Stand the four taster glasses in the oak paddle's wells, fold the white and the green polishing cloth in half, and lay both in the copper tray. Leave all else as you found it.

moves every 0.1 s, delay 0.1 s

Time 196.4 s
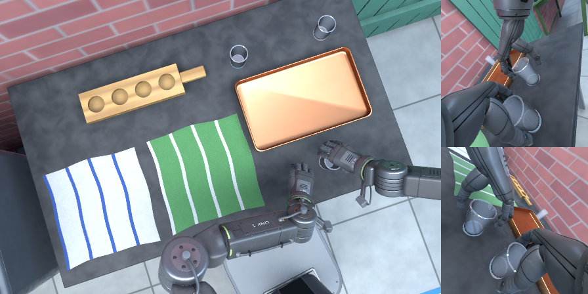C585 R578766263500600500421500561066t513500604i518579605m503579605r490579602l477580590e662687237 L555766248500600500472500404066t512500604i518422605m503422605r490421602l477420590e481694207

hold
Rt500505500i500497500m500497500r500497500l500498501 Lt500496500i500503500m500503500r500503500l500502501
Rt500510500i500491500m500492500r500492500l500492502 Lt500491500i500509500m500508500r500508500l500508502
Rt500514500i500488500m500488500r500488500l500489502 Lt500487500i500512500m500512500r500512500l500511502
Ri500488500m500488500r500488500l500493501 Lt500488500i500512500m500512500r500512500l500507501
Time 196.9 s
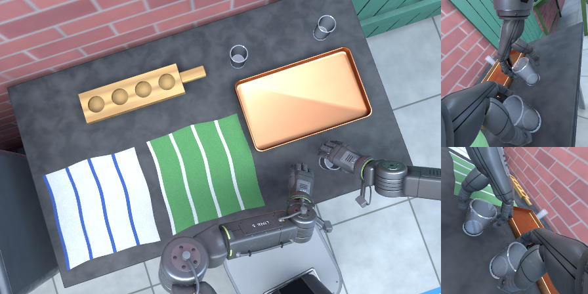C585 R578767263500600500421500561055t513506604i518573605m503574605r490574602l477575591e662687236 L555766248500600500472500404055t513495604i518427605m503426605r490426602l477425591e481694207

Rt500505500i500498500m500499500r500494500l500495500 Lt500495500i500502500m500501500r500506500l500505500
Rt500511499i500496500m500500499 Lt501489499i500504500m500500499
Rt501520497i500492499m500499499 Lt502481497i500508499m500501499
Rt501520496i500490499m500496499 Lt502481497i500510499m500503499
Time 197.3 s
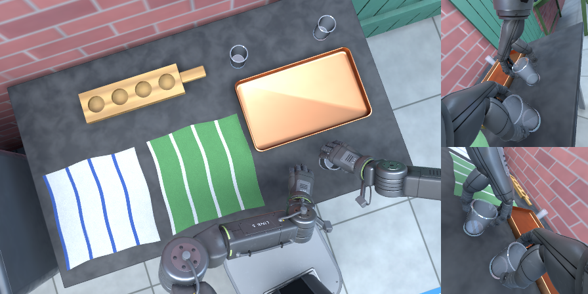C585 R578766263500600500421500561045t513512604i518569605m503570605r490566602l477568592e662687237 L555766248500600500472500404044t512488604i518431605m503432605r490434602l477432592e481694207

Rt502520496i499487498m500492499r500498500l500498500 L499498498t502480496i499515498m500507499r500502500l500502500
Ri499485498r500497500l500497500 L498490498i499516498r500504500l500504500
R499497498 L495480498t501481496
R498490498 L485469498
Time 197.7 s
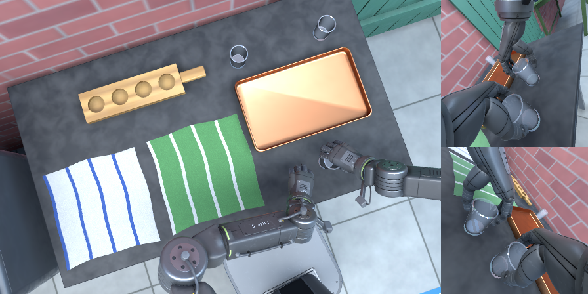C585 R578767263500600500421500561043t513514604i518569605m503569605r490564602l477566592e662687237 L555765248500600500472500404042t513487604i518431605m503433605r490436602l477435592e480693207

R495480498 L473462496
R485468497 L458465495500495500500e463472490
R472461496 L447474494500491500500e459476482
R456464494 L439484493500488500500e458481474
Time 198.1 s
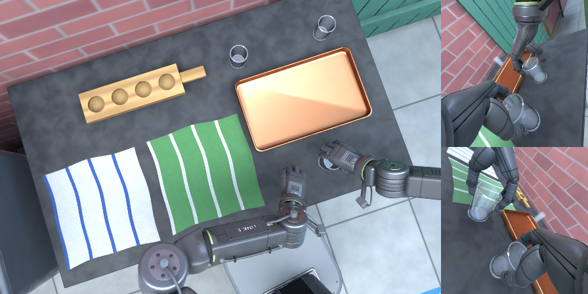C585 R575760263500600500421500561043t513514604i518569605m503569605r490563602l477565592e662686237 L545754247500600500475500403042t512487604i518431605m503433605r490438602l477436592e472686206

R444473493 L434492493500487500500e457486467
R436484492 L432497492500487500500e459487463
R432492492 L431499492500488500500e462487461
R431496491 L431499492500489500500e465486459
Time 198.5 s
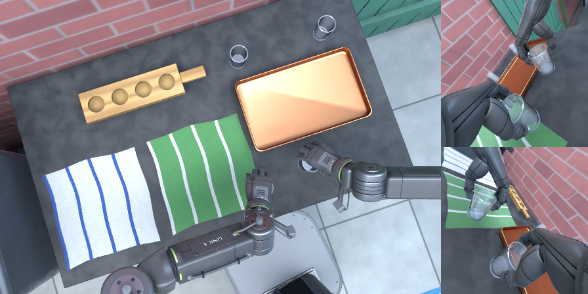C585 R557751261500600500421500561043t513514604i518569605m503569605r490563602l477565592e652693243 L524751245500600501489501401042t512486604i518431605m503433605r490438602l477436592e457681195

R431498491 L431500492499489501500e468486458
R431498491 L431499492500489501500e472486458
R431498492 L431499492500489500500e476485459
R431498491e430514508 L432499492500489500500
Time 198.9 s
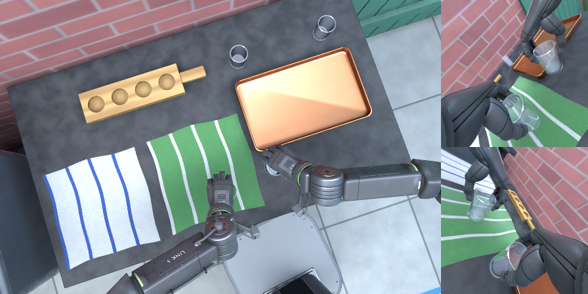C585 R533751259500600500421500561043t513514604i518569605m503569605r490563602l477565592e631706247 L500751243500600500502500400042t512486604i518431605m503433605r490438602l477436592e445676181

R431498491e429499514 L432499492500489500500
R432498491e429485518 L432499492500488501500
R432499492e428476518 L432499493500488501500
R432499493e428470514 L434500493500486501500
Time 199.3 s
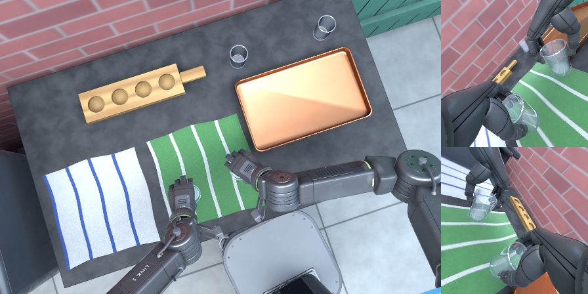C585 R510751256501600500421501561043t513514604i518569605m503569605r490563602l477565592e607708251 L477751240500600500515500401042t512486604i518431605m503433605r490438602l477436592e439671167

R433500493500501501500e429472504 L435501493500486500500
R436502494 L437503493500489500500
R441504494 L441504493
R452506495 L453505494
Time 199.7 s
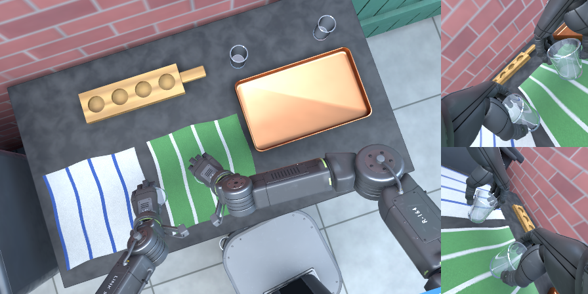C585 R487752254501600500421501561043t513514604i518569605m503569605r490563602l477565592e582699254 L454752238501600500529500404042t512486604i518431605m503433605r490438602l477436592e436668158

R466506496 L466505496
R482504498e479495491 L481503498
hold
hold
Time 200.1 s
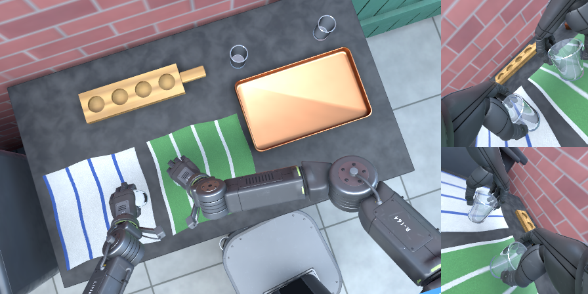C585 R475754253501600500421501561043t513514604i518569605m503569605r490563602l477565592e569697248 L443754237501600500530500405042t512486604i518431605m503433605r490438602l477436592e435667154

R501499500
Rt500520496
L501499499
hold
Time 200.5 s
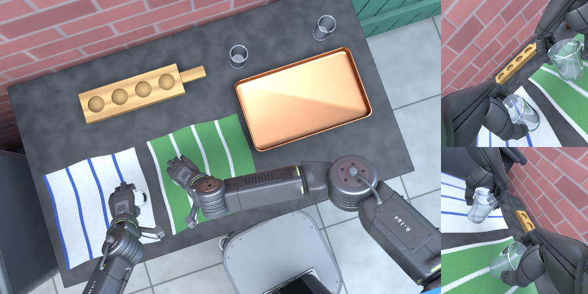C585 R475754253500600500421500562043t513514604i518569605m503569605r490563602l477565592e568697248 L442754237500600500530500405042t512486604i518431605m503433605r490438602l477436592e435667154

hold
R503499501 L503499500
L504499500
R503499500
hold
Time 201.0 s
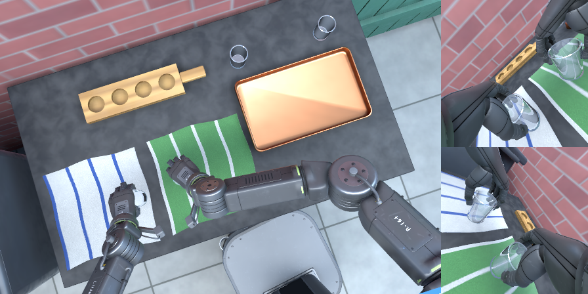C585 R475754253500600500421500562043t512514604i518569605m503569605r490563602l477565592e568697248 L443754237500600500530500405042t512486604i518431605m503433605r490438602l477436592e435667154

hold
hold
B505502498
B513506495
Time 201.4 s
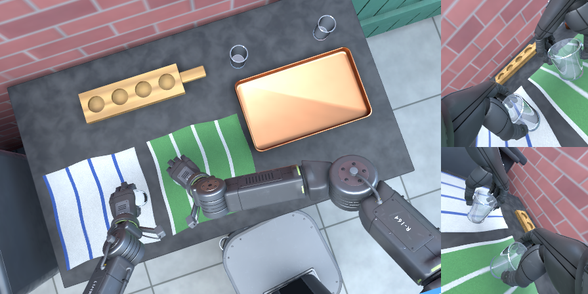C585 R475754253500600500421500562043t512514604i518569605m503569605r490563602l477565592e568697248 L443754237500600500530500405042t512486604i518431605m503433605r490438602l477436592e435667154

B524510492
B533513489
Rt502520495i499486498 B541516487
B546519485
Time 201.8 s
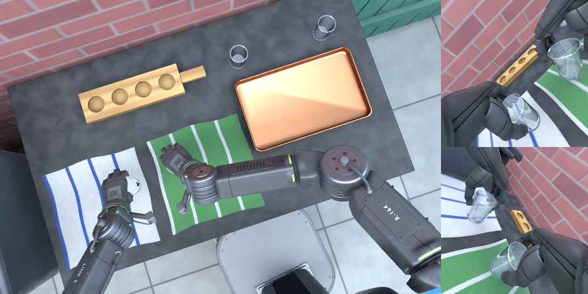C585 R469754263500600500423500564043t512514604i518569605m503569605r490563602l477565592e563697254 L436754248500600500528500404042t512486604i518431605m503433605r490438602l477436592e428667164

B551520483
B553521481
B554522481
B553522482
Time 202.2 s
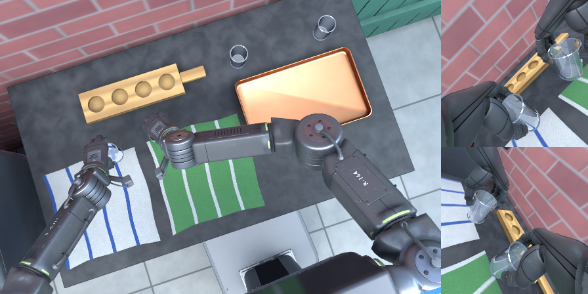C585 R457754284500600500426500568043t512514604i517569605m503569605r490563602l477565592e551697270 L424754271500600500523500403042t512486604i518431605m503433605r490438602l477436592e412667186

B550520483
B545518485
B539515487
B531512489
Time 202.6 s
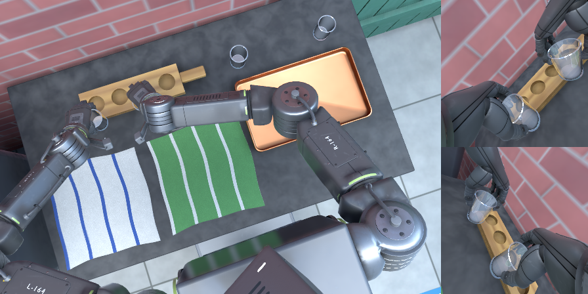C585 R447754304500600500430500571043t512514604i517569605m503569605r490563602l477565592e540697286 L413754293501600500518500402042t512486604i518431605m503433605r490438602l477436592e397667209

B522509492
B513506496
Lt503480496
hold
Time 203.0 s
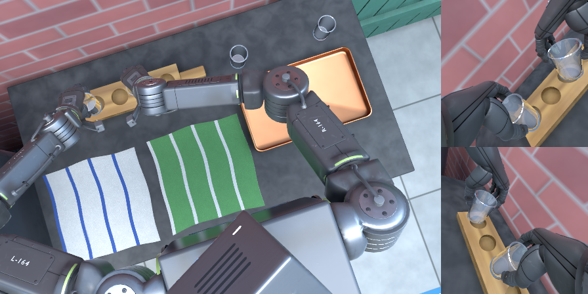C585 R443754313500600500431500572043t512514604i517569605m503569605r490563602l477565592e536697294 L409754302500600500516500401042t512486604i518431605m503433605r490438602l477436592e390667220

hold
hold
hold
hold
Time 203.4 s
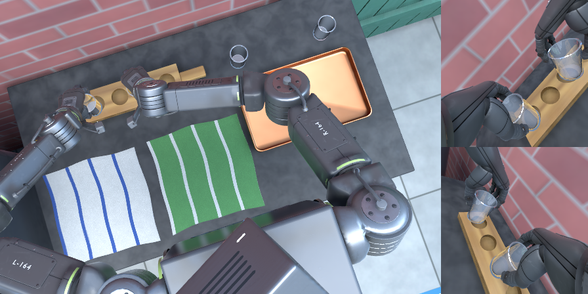C585 R444754312500600500431500572043t512514604i517569605m503569605r490563602l477565592e535697294 L409754301500600500516500401042t513487604i518431605m503433605r490438602l477436592e390667220

hold
hold
hold
Lt501480496m501505500
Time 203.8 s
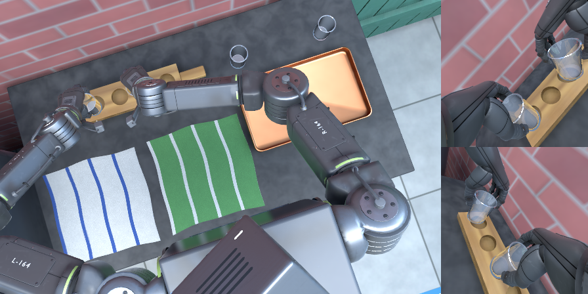C585 R443754312500600500431500572043t512514604i517569605m503569605r490563602l477565592e535697294 L409754301500600500516500401042t513487604i518431605m503433605r490438602l477436592e390667220

hold
hold
R502503506 L500503506
R502507512 L499507512
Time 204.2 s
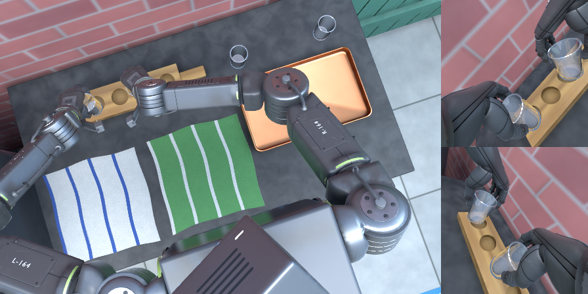C585 R443754312500600500431500572043t512514604i517569605m503569605r490563602l477565592e535697294 L409754301500600500516500401042t513487604i518431605m504433606r490438602l477436592e390667220

R502513514 L499513513
R502517510 L499516509
R502517504 L500515504
R501514500 L501513500
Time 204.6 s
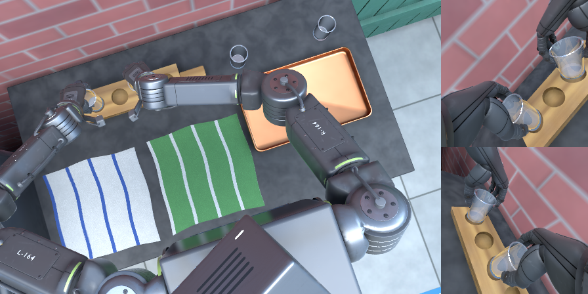C585 R443759317500600500431500572043t512514604i517569605m503569605r490563602l477565592e534697293 L408759305500600500516500401042t513487604i518431605m504433606r490438602l477436592e391669225

R501512499 L501511499
R501510499 L501510499
R502507500 L501507499
hold
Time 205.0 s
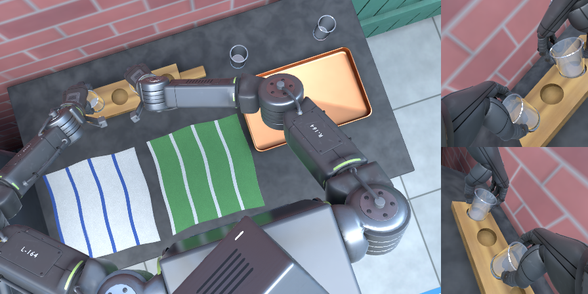C585 R443763317500600500431500572043t512514604i517569605m503569605r490563602l477565592e533699291 L408763306500600500516500401042t513487604i518431605m504433606r490438602l477436592e392672226

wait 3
Rt501510499i500493500m500497500 Lt500490498i499508499m500503499
Rt499500500i500500501m500499500 Lt500499500i500500501m500501500
Rt500499500i500501500m500501500r500501500l500501500 Lt500501500i500499500m500499500r500499500l500499500
Rt500499500i500502500m500502500r500502500l500502500 Lt500501500i500498500m500498500r500498500l500498500
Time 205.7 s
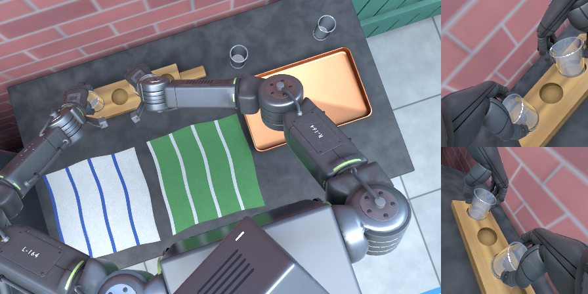C585 R443763317500600500431500572045t512512604i517570606m503569605r490563602l477565592e533699291 L408763305500600500516500401044t513488604i518430606m504433605r490438602l477436592e393673226

Rt500499500m500503500r500503500l500503500 Lt500502500i500498500m500497500r500497500l500497500
Rt500498500i500503500m500503500r500504500l500504500 Lt500502500i500497500m500497500r500496500l500496500
Rt500489500i500508500m500508500r500512500l500511499 Lt500510500i500492500m500492500r500487500l500490500
Rt500488500i500509500m500508500r500513500l500512498 Lt500511500i500491500m500491500r500486500l500489499
Rt500491500i500505500m501505500 Lt500509500i500495500l501492498
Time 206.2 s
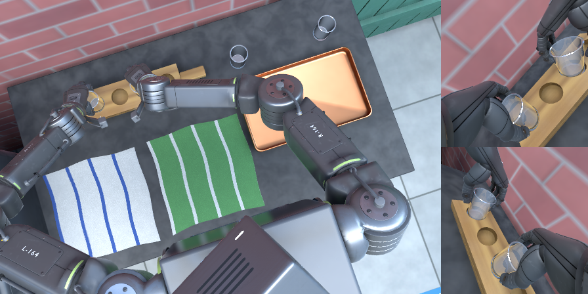C585 R443764317500600500431500572053t512509604i517574606m503574605r490569602l476571592e533699291 L408764305500600500516500401051t513491605i518426606m504428606r490432602l476430592e393673226

Lt500504500l500495498
Ri500499500 Ll500497499
hold
R501494499 L502495500
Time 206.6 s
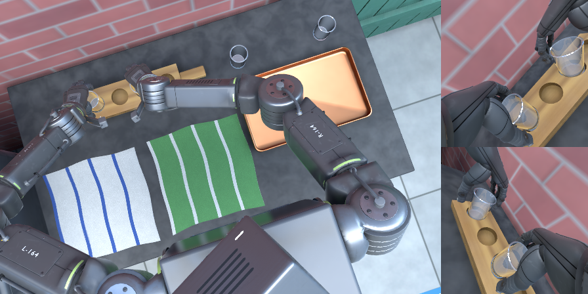C585 R443764317500600500431500572067t512500604i517579606m504579605r490579602l477579590e533699291 L408764305500600500516500401066t513500605i518421606m503421605r490421602l477423591e393673226

R501485499 L504486500
R506472501 L511477503
R514459503 L522469507
R528458508500502500500 L536469511500503500500e502486512
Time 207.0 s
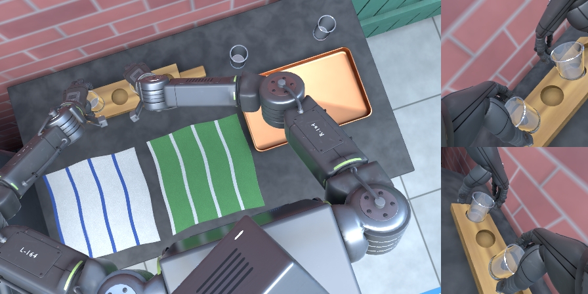C585 R444760317500600500431500572067t512500604i517579606m504579605r490579602l477579590e534698293 L409760306500600500516500401066t513500605i518421606m503421605r490421602l476420590e392671226

R545469515500506500500e543492520 L547475515500508500500e506489522
R558483520500509500500e552498516 L554484517500512500500e511493529
R566493522499510500500e557501512 L559491519500513500500
R569498523499510500500 L562495520500513500500
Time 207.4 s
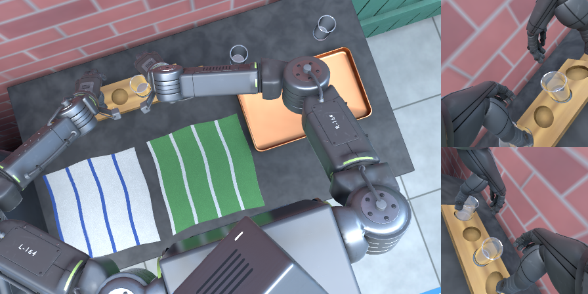C585 R456749321499600501435499576067t512500604i517579606m504579605r490579602l477579590e547694300 L423752311500600500509500400066t513500605i518421606m503421605r490421602l476420590e394668231

R570499523500509499500 L564498520500512500500
R570500523500509499500 L564499520500512500500
R570500523500509499500 L564499521500511500500e531505542
R569500523500509500500 L564499521500511500500
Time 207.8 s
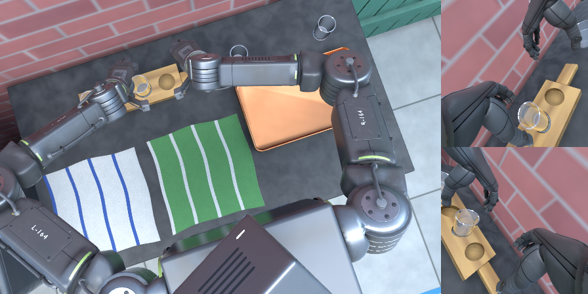C585 R478748329500600500444499583067t512500604i517579606m504579605r490579602l477579590e567694302 L443751318500600500494500400066t513500605i518421606m503421605r490421602l476420590e400669243

R569500523500509500500 L564499521500511500500
R569500523500509500500 L563499520500511500500
R568499523500509499500 L563499520501511500500e541504535
R568499523500509499500 L563499520501511500500e545504534
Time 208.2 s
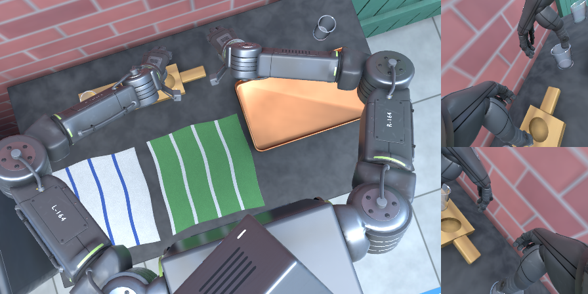C585 R502748337499600500453499588067t512500604i517579606m504579605r490579602l477579590e587690300 L465751325500600499482499402066t513500605i518421606m503421605r490421602l476420590e412671257

R568499522500509499500 L563499520501512499500e547502532
R568500522500510500500 L562500520500513499500
R568500522500510500500 L560501519500514499500
R567499523500509500500 L558502519501512500500
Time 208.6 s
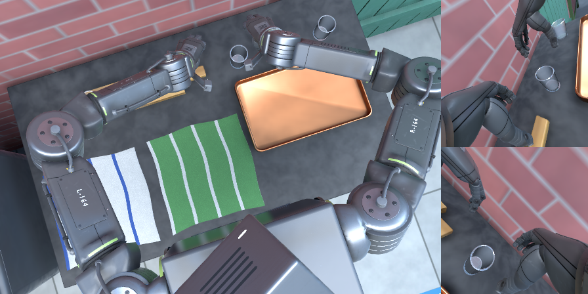C585 R525748345500600500462500593067t512500604i517579606m504579605r490579602l477579590e602685295 L486751332500600499468499405066t513500605i518421606m503421605r490421602l476420590e427672268

R567499523500509499500 L556503518
R567498523500509500500 L549505515
R567499522500509500500 L538506511
R564501521500509500500 L524505507e526515502
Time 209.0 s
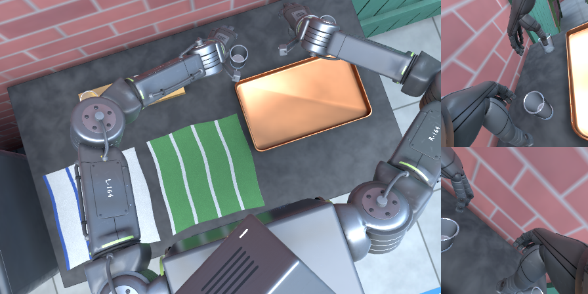C585 R548748353500600500473500596067t512500604i517579606m504579605r490579602l477579590e613680288 L505752339500600500458499409066t513500605i518421606m503421605r490421602l476420590e444674274

R560505520500509499500
R550509517500507499500
R537514512
R523513507
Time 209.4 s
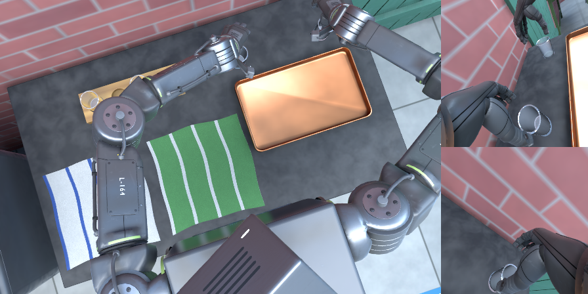C585 R569750360500600499482500598067t512500604i517579606m504579605r490579602l477579590e619677284 L512754341500600500458500409066t513500605i518421606m503421605r490421602l476420590e451678274

R511509502
hold
hold
hold
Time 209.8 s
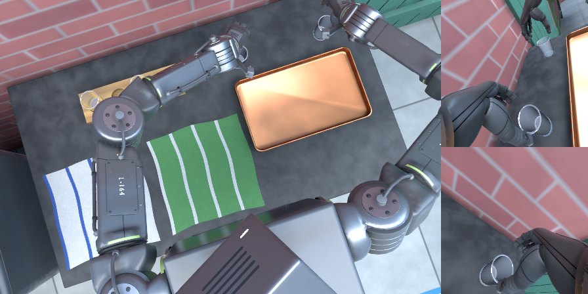C585 R575754362500600499483501599067t512500604i517579606m504579605r490579602l477579590e619678284 L512754341500600500458500409066t513500605i518421606m504421605r490421602l476420590e451678274

hold
hold
L499499498
R497498498 L498499498
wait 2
R499499499
